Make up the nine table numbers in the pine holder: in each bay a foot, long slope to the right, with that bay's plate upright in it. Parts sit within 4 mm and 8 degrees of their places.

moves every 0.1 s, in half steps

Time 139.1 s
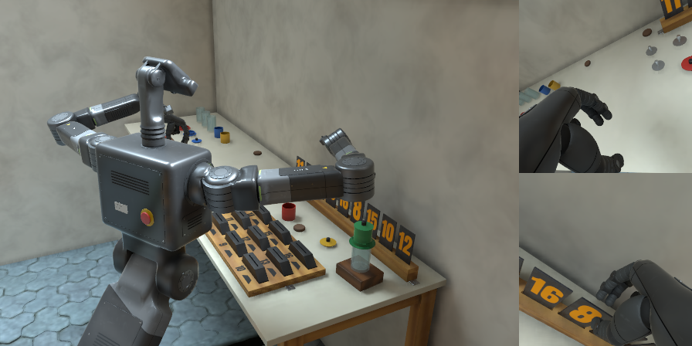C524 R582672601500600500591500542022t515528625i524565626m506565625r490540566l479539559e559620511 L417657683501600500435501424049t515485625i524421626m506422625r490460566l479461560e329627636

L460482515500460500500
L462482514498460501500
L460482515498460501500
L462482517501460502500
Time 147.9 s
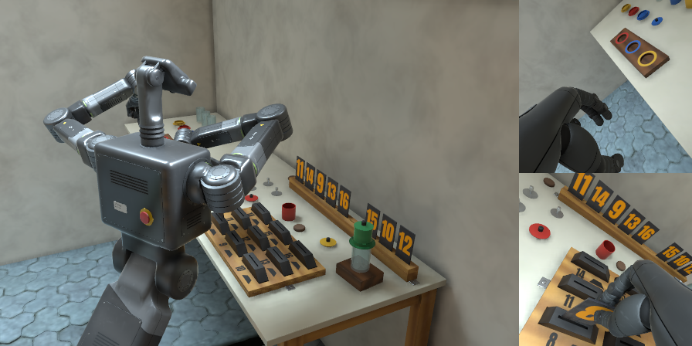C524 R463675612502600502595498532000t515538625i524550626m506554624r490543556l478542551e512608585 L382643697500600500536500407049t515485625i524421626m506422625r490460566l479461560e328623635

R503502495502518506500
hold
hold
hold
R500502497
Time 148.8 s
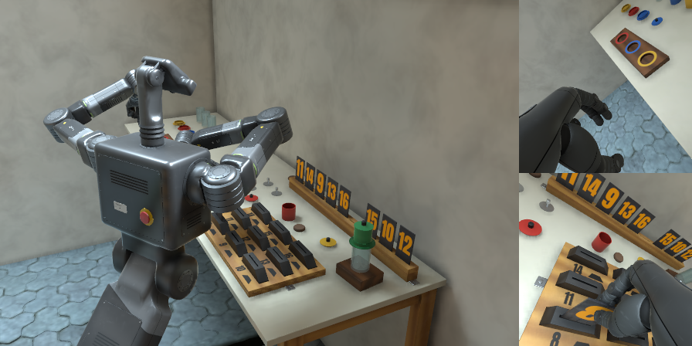C524 R464678611500600503598500522000t515538625i524550626m506554624r490543556l478542551e512610585 L382643697500600500536500407049t515485625i524421626m506422625r490460566l479461560e328623635

R502520499
R500520497e500522506
R500518497e500524506
R500510497e501522504
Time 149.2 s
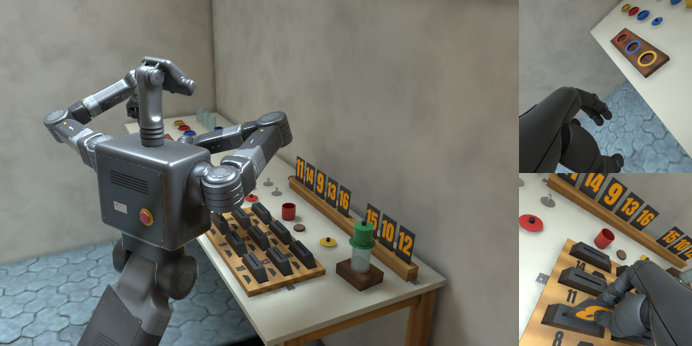C524 R464682611499600503598500522000t515538625i524550626m506554624r490543556l478542551e512614586 L382643697500600500536500407049t515485625i524421626m506422625r490460566l479461560e328623635

R502502499e501506502
Re498502501
hold
hold
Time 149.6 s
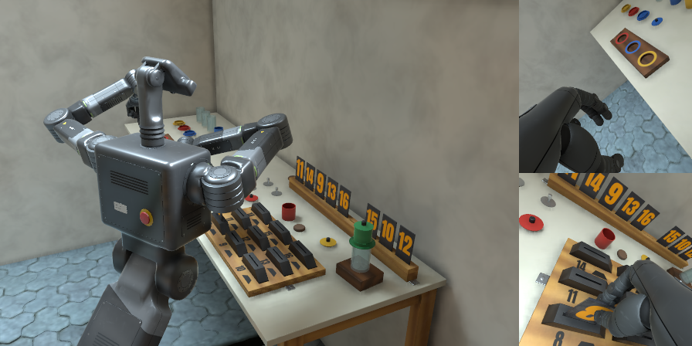C524 R464683611499600503598500522000t515538625i524550626m506554624r490543556l478542551e512615586 L382642697500600500536500407049t515485625i524421626m506422625r490460566l479461560e328623635

Rt502506498i499500500m500498499
Rt501500500i500501500m500499500
Rt500499500m500501500
Rt500499500i500502501m500502500
Rt500499500i500504501m500503500
R500494497t501498499i501506501m500504500
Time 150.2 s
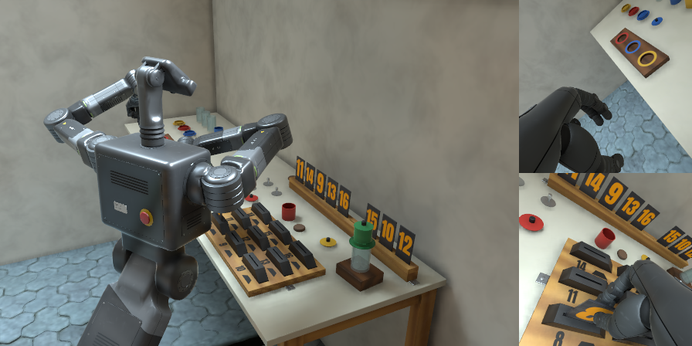C524 R464683611499600503598500522002t514535625i523550626m506555624r490543556l478542551e512615586 L382643697500600500536500407049t515485625i524421626m506422625r490460566l479461560e328623635

R500478497t501493499i502517501m500509500r500499504l501498502
R504460499t501491499i500518499m500510500l501497503
R517442504t500494500i500513500m500507501r500498507l500498505
R534436513t500498500i499504499m500502501e520448475
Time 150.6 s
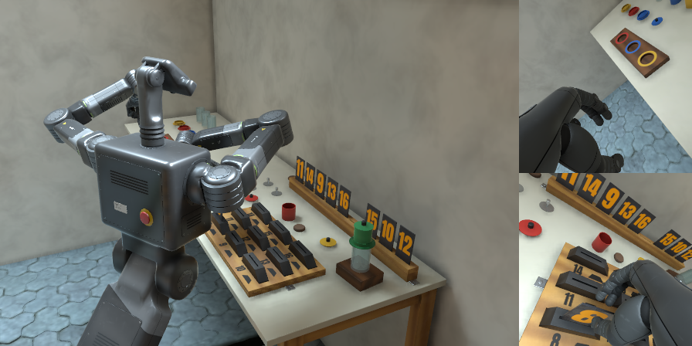C524 R465676611500600503598500522023t515528624i524566626m506566624r490542560l479539554e513611585 L382643697500600500536500407049t515485625i524421626m506422625r490460566l479461560e328623635

R563450528500496500500i500499500r500500503l500500502e532422457
R592472540500494500500r500500502l501500502e537416445
R607488548500492500500r500500502e543436442
R610494548498492501500l501500502
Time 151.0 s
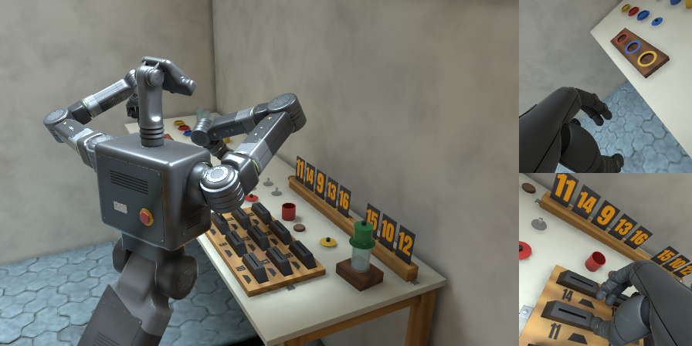C524 R481669619499600503597500525022t515528624i524565626m506565625r490541564l479539557e521596575 L382642697500600500536500407049t515485625i524421626m506422625r490460566l479461560e328623635

R610496548497492500500r500500502l500500502
R611498550499494498500
R610498548502494499500r500499501
R607498548502492499500
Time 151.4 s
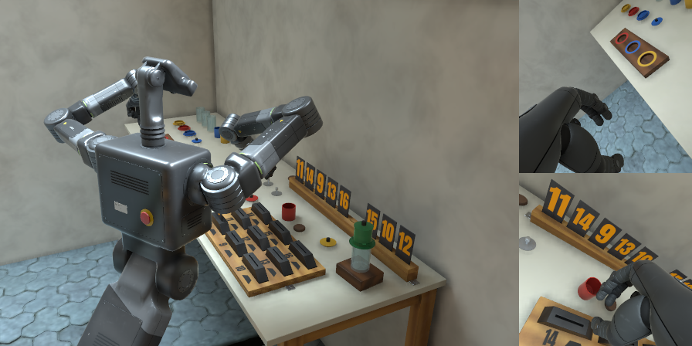C524 R500669628499600501596500529022t515528624i524565626m506565625r490541566l478539559e532598566 L382642697500600500536500407049t515485625i524421626m506422625r490460566l479461560e328624635

R610500548500492500500
R610500548500492500500
R610500548500492500500
R608498550500492497500
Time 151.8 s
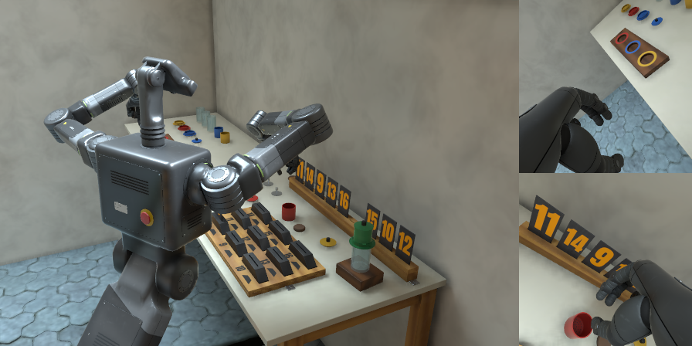C524 R522669639499600500594501535022t515528624i524565626m506565625r490540566l478539559e538602562 L382642697500600500536500407049t515485625i524421626m506422625r490460566l479461560e328624635

R607498548500494497500
R607500548502494499500
R608506550500492500500
R603514546500492500500
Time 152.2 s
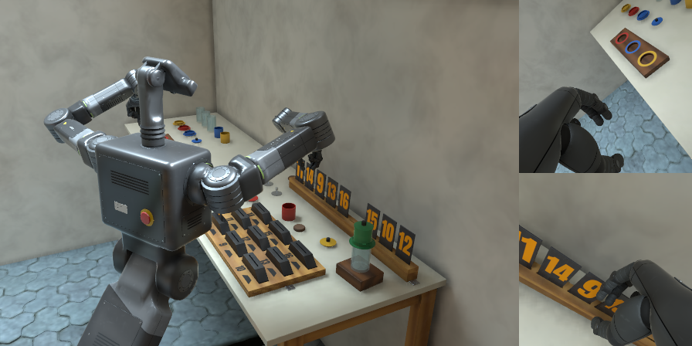C524 R547670650500600499592501540022t515528624i524565626m506565625r490540566l478539559e539607563 L382643697500600500536500407049t515485625i524421626m506422625r490460566l479461560e328624635

R575536536
R544558520
R515562508
R503550500
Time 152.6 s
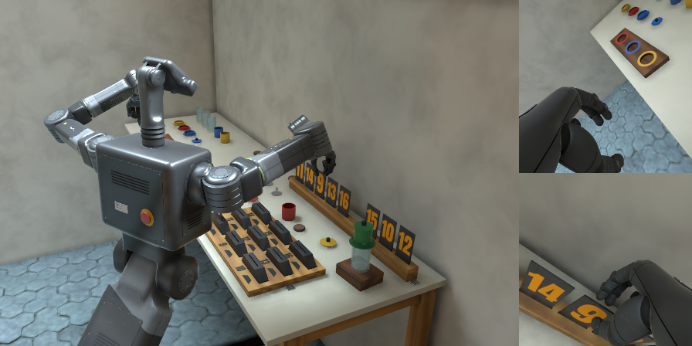C524 R558679655500600499591501542022t515528624i524565626m506565625r490540566l478539559e538616567 L382643697500600500536500407049t515485625i524421626m506422625r490460566l479461560e328624635

R499528498
R499510498
R499500498
hold
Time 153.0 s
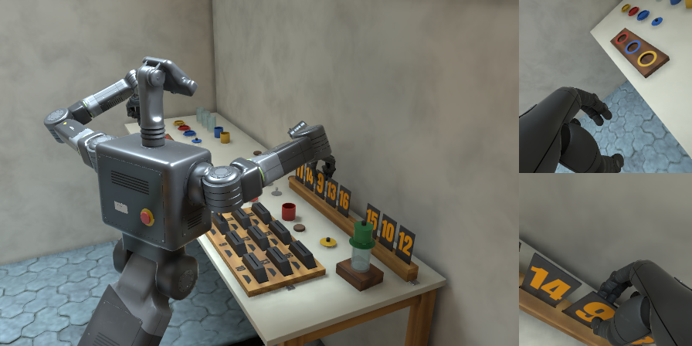C524 R558683656500600500591500542022t515528624i524565626m506565625r490540566l478539559e538618567 L382642697500600500536500407049t515485625i524421626m506422625r490460566l479461560e328624635

hold
Rt500504500i500494500m500495500
hold
Rt500504500i500493499m500495500
Rt500504500i500493499m500495500
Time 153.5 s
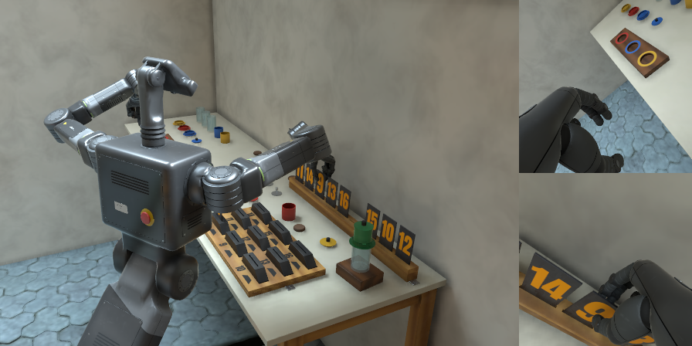C524 R558683656500600500591500542014t515531624i524560626m506561625r490540566l478539559e538618567 L382643697500600500536500407049t515485625i524421626m506422625r490460566l479461560e328624635

Rt500504500i500494500m500495500
Rt500504500m500495500
Rt500504500i500495500m500495500
Rt500504500m500495500
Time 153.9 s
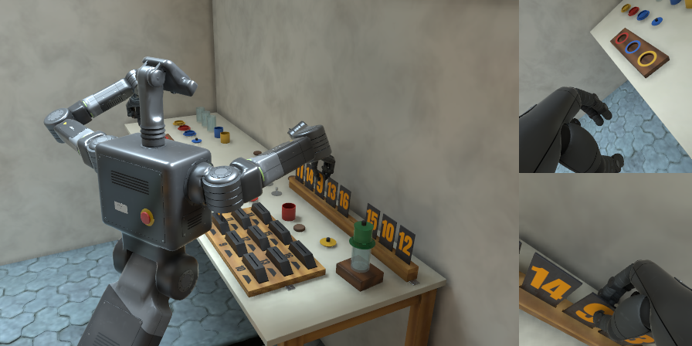C524 R558683656500600500591500542003t516536624i524553626m506555625r490540566l478539559e538618567 L382643697500600500536500407049t515485625i524421626m506422625r490460566l479461560e328624635

Rt499504500m500496500
Rt500502499m500499499
Rt500507497i499496498m500498498r500501498l501501498
Rt501508497m500497498r500500497
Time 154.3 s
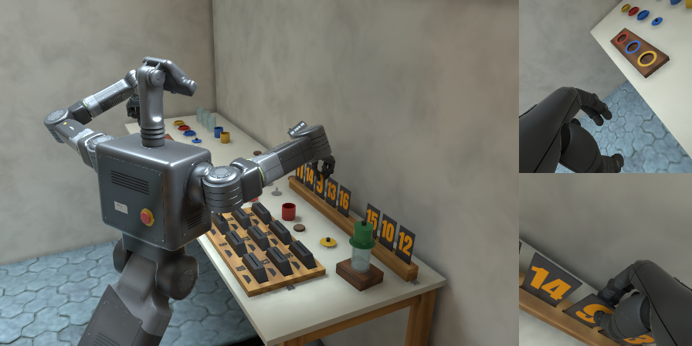C524 R558683656500600500591500542000t515537624i524552625m506553625r490540565l479539558e538618567 L382643697500600500536500407049t515485625i524421626m506422625r490460566l479461560e328624635

R500490497t501509497i498495498l501501497
R500474497r500500497
R497454497r500500497l500500498
R492438494500498500500r500500497l500500498
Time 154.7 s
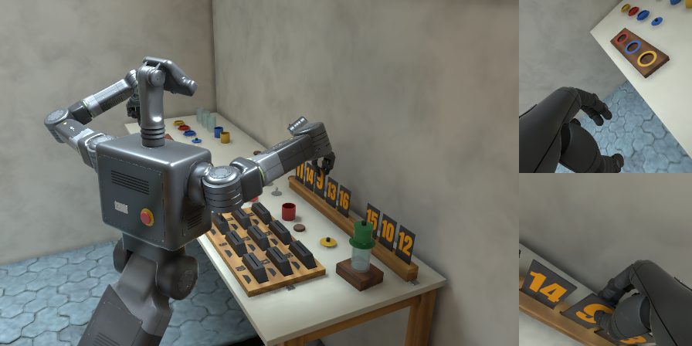C524 R558679656500600500591500542000t515538624i523551625m507552625r490540562l479540556e538615567 L382643697500600500536500407049t515485625i524421626m506422625r490460566l479461560e328624635

R470438489500496500500
R442450481500494500500t501508498m499496498r500501497l500501498
R429470479
R441486480500496500500
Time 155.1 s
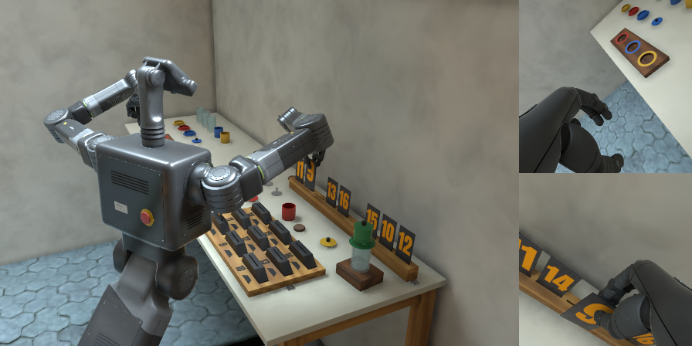C524 R548670653500600500590500544000t515538624i523551625m506552625r490541559l478541553e539609564 L382642697500600500536500407049t515485625i524421626m506422625r490460566l479461560e328624635

R461494486r500501498l500501498
hold
R497498497
Rr500501499l500500499
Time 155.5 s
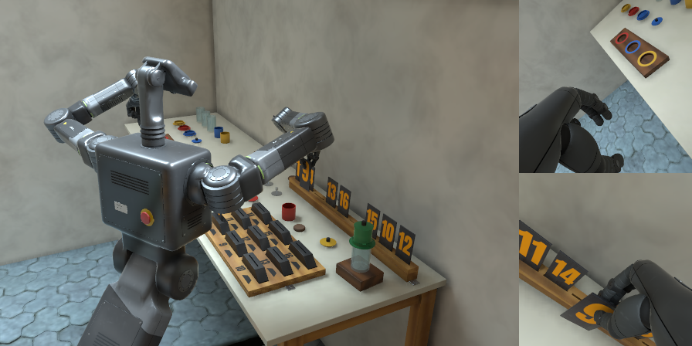C524 R543669652500600500589500545000t515538624i523552625m506552625r490542557l478542552e539607563 L382643697500600500536500407049t515485625i524421626m506422625r490460566l479461560e328624635

hold
B499499499
B493495491
B482487476
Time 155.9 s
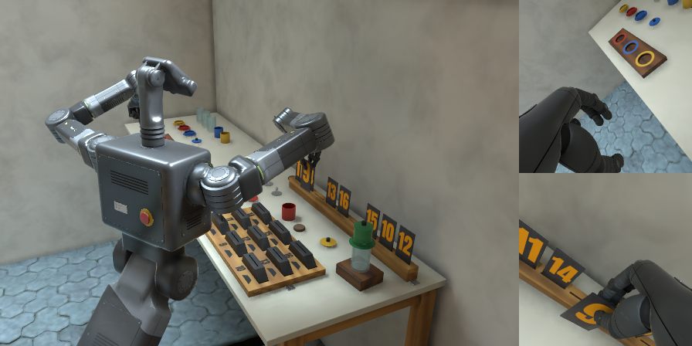C524 R545670648500600499590500544000t515538624i523552625m506552625r490542556l478542551e539607561 L385643696500600499535499406049t515485625i524421626m506422625r490460566l479461560e329624635

B469479460
B459473448
B454470442
B454469441
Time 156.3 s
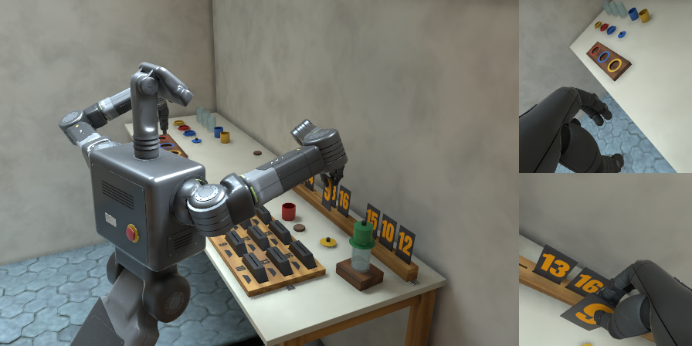C524 R561669604500600500596500529000t515538624i523552625m506552625r490542556l478542551e541607524 L410641677500600501519501402049t515485625i524421626m506422625r490460566l479461560e343624628

B458472446
B466478456
B478486471
B491494487
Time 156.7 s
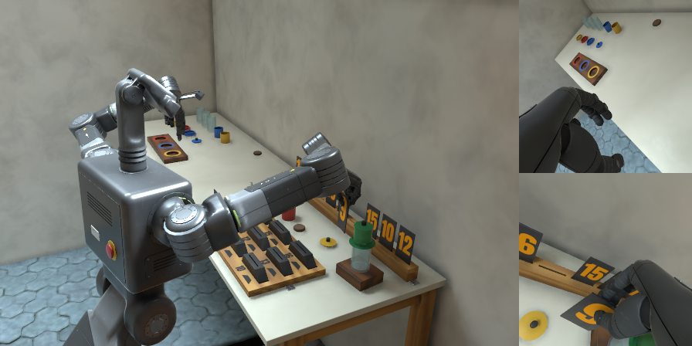C524 R567669573500600500598500518000t515538624i523552625m506552625r490542556l478542551e537607492 L425642663500600501508501400049t515485625i524421626m506422625r490460566l479461560e356624621

hold
hold
hold
hold
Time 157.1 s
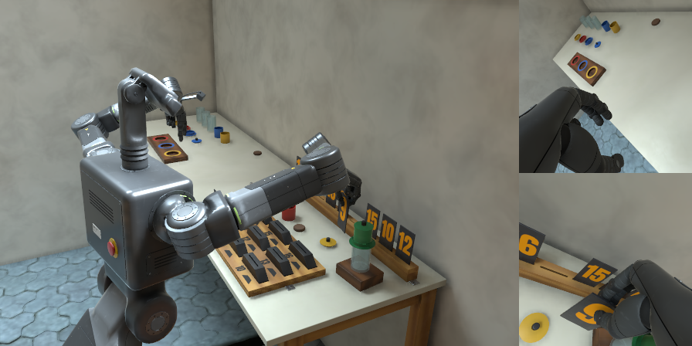C524 R567670576500600499598500518000t515538624i523552625m506552625r490542556l478542551e537607492 L426643666500600500508500400049t515485625i524421626m506422625r490460566l479461560e356624621

hold
hold
hold
hold
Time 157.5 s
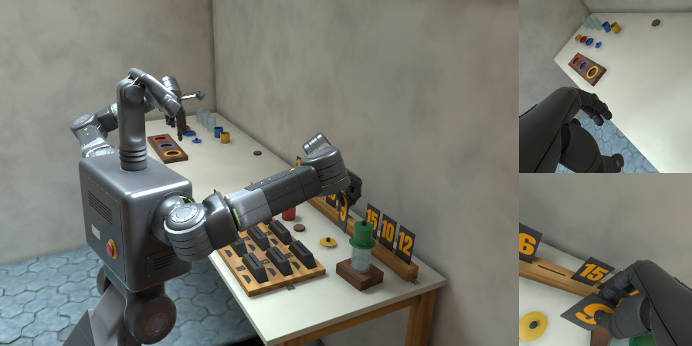C524 R567669575500600500598500518000t515538624i523552625m506552625r490542556l478542551e537607492 L425642664500600500508500400049t515485625i524421626m506422625r490460566l479461560e356624621

hold
hold
R480496496
R461496497500498500500
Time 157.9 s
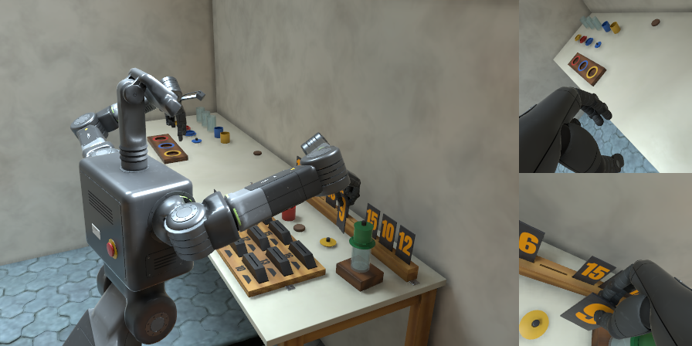C524 R565669575500600500598500518000t515538624i523552625m506552625r490542556l478542551e537607492 L426643664500600500508500400049t515485625i524421626m506422625r490460566l479461560e356624621

R429496500502496499500
R406496501502492499500
R389498500500490497500
R384498499500490497500
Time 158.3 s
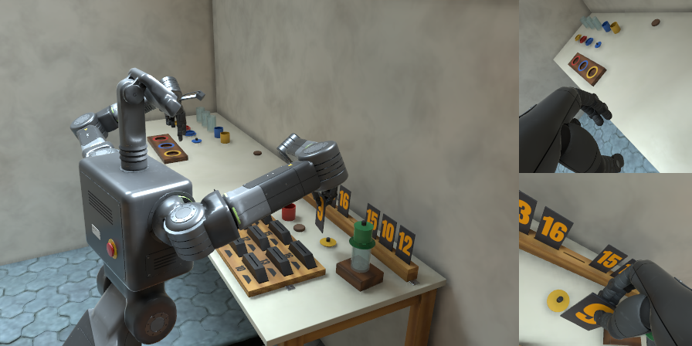C524 R545669575502600500597498523000t515538624i523552625m506552625r490542556l478542551e536604492 L425643664500600500508500400049t515485625i524421626m506422625r490460566l479461560e356624621

R384498499502490499500
R385498501500490500500
R382498501500490500500
R382498501499490498500
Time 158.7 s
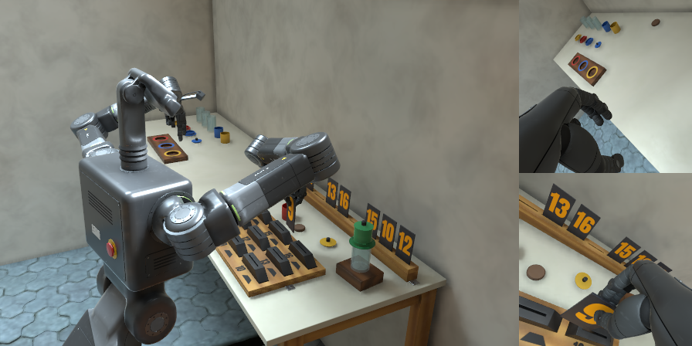C524 R522669576503600501595497530000t515538624i523552625m506552625r490542556l478542551e532601498 L425643664500600500508500400049t515485625i524421626m506422625r490460566l479461560e356624621

R382498501502490499500
R382498501502488499500
R384498499502490499500
R384500499499490498500
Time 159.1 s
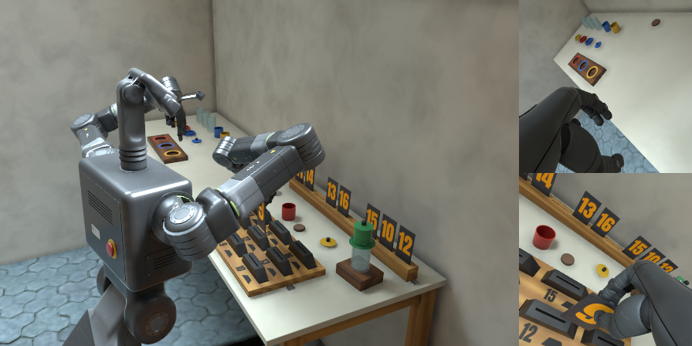C524 R498669576504600502593495537000t515538624i523552625m506552625r490542556l478542551e525599508 L425643664500600500508500400049t515485625i524421626m506422625r490460566l479461560e356624621

R387506500499490498500e451510563
R397514499502490499500e463542561
R428524499e482562547
R465528499e495562531 Le500500500
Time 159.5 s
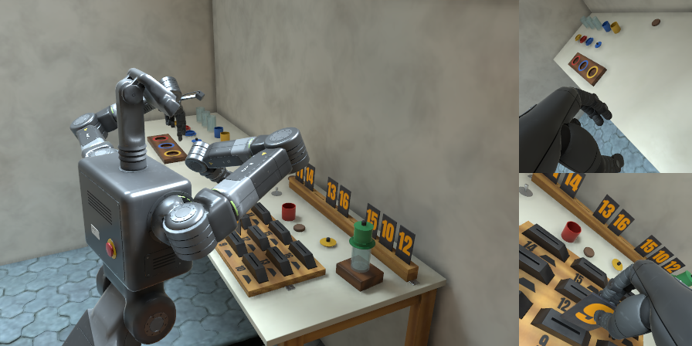C524 R480673577505600503591494542000t515538624i523552625m506552625r490542556l478542551e517605519 L425643664500600500508500400049t515485625i524421626m506422625r490460566l479461560e356624621

R490520498i500496499m500497499r499501499e497538515
Re500516506
hold
hold
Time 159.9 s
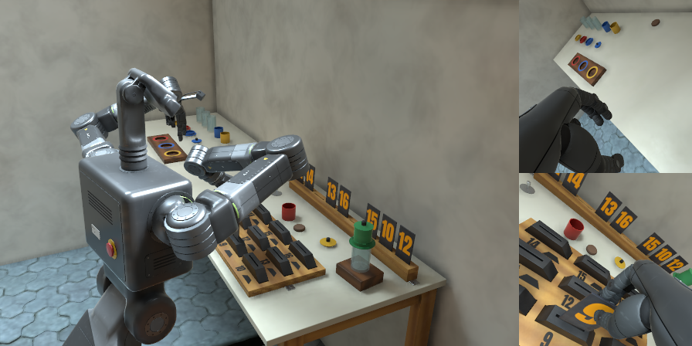C524 R480675577505600503591495542000t515538624i524552626m506553626r490543556l478542551e517610521 L426642664500600500508500400049t515485625i524421626m506422625r490460566l479461560e356624621

hold
R500502500503506497500e491510511
R497506500506510495500e487518516
R497506500
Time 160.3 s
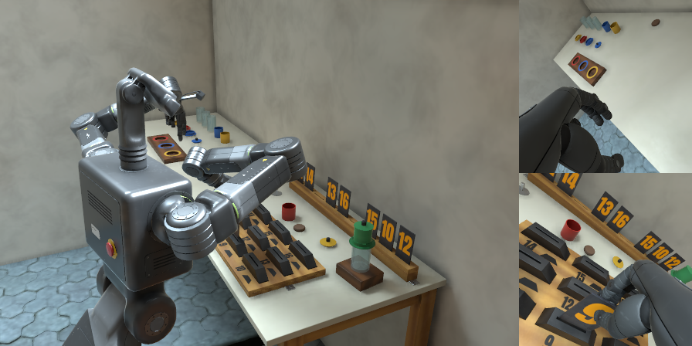C524 R479676577507600505592492538000t515538624i524552626m506553626r489543556l478542551e517612522 L425642664500600500508500400049t515485625i524421626m506422625r490460566l479461560e356623621

hold
hold
hold
hold
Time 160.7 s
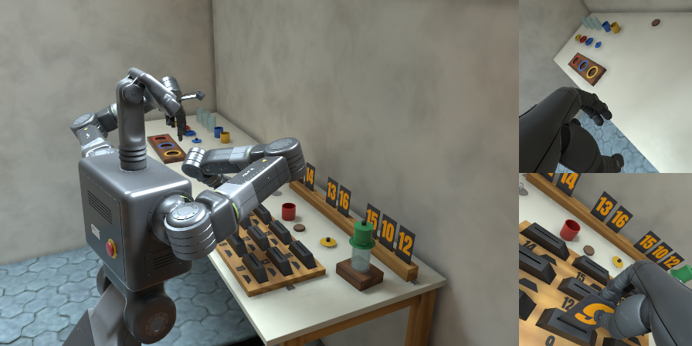C524 R479676577507600505592491537000t515538624i524552626m506553626r489543556l478542551e516612522 L425643664500600500508500400049t515485625i524421626m506422625r490460566l479461560e356623621

R500498497
R502500496
hold
hold
hold
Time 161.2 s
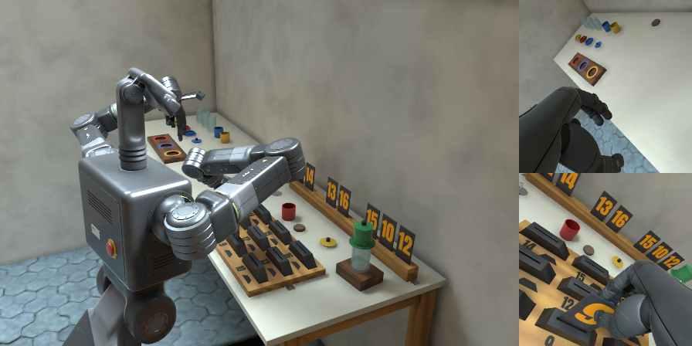C524 R480676577507600505592491537000t515538624i524552626m506553626r489543556l478542551e517613522 L425643664500600500508500400049t515485625i524421626m506422625r490460566l479461560e356623621

R499502498502502499500i498495498m500496498e494514508
R497506497500504497500e495522510
R499512496e501532507
R500516497e500528506
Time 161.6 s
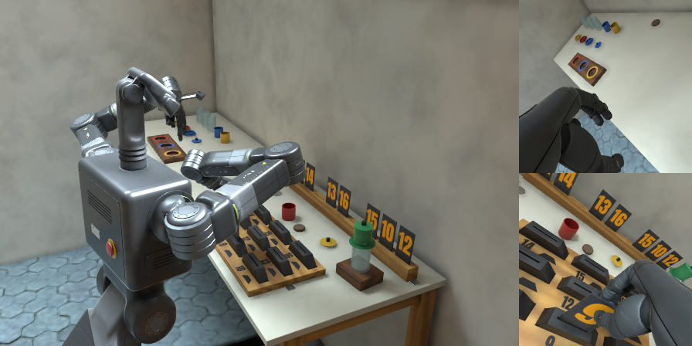C524 R479678577509600505593490536000t515538624i524551626m507553625r489543556l478542551e516616523 L425643664500600500508500400049t515485625i524421626m506422625r490460566l479461560e356623621

R500518497e503526503
R500518497
R500520497
R500518497e500524503
